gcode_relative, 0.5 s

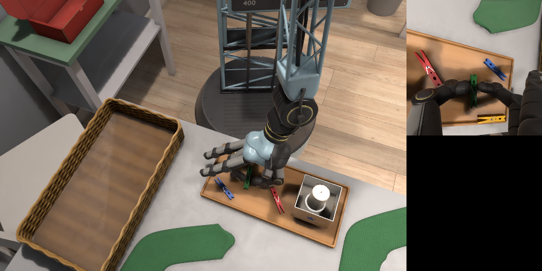R 650 -72 20, 29 -34 -89, -26 -93 27, 14, tips 0 -20 158, 30 118 163, 0 17 160, -30 122 159. Camera 1000 -106 889, -49 -9 -87, -3 100 -9

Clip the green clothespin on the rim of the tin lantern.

G91 G1 X-11.2 Y1.8 Z11.4 A1.3 B-3.3 C0.6 S14.5
M100 (index) 0.0 1.8 -1.6
M100 (ring) 0.0 1.0 -1.2
